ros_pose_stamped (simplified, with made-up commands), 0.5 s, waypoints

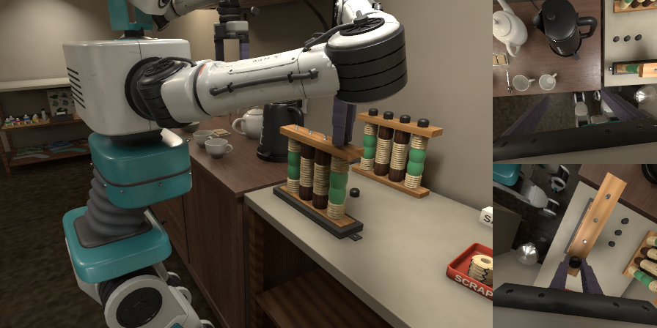R 407 -309 225, 0 0 -100, 97 23 0, 26. L 400 141 313, 0 0 -100, 0 -100 0, 128. Base. Camera -153 -771 443, 51 78 -37, 83 -56 -2
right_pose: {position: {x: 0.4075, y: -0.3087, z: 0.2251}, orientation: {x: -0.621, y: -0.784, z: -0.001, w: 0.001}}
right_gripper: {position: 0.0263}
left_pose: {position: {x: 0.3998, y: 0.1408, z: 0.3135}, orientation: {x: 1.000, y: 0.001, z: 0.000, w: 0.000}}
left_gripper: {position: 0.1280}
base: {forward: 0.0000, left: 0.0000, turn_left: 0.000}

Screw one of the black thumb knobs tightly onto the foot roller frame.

right_pose: {position: {x: 0.4069, y: -0.3091, z: 0.2234}, orientation: {x: -0.947, y: -0.321, z: 0.000, w: 0.002}}
right_gripper: {position: 0.0004}
left_pose: {position: {x: 0.3996, y: 0.1406, z: 0.3138}, orientation: {x: 1.000, y: 0.001, z: 0.000, w: 0.000}}
base: {forward: -0.0002, left: 0.0000, turn_left: 0.000}
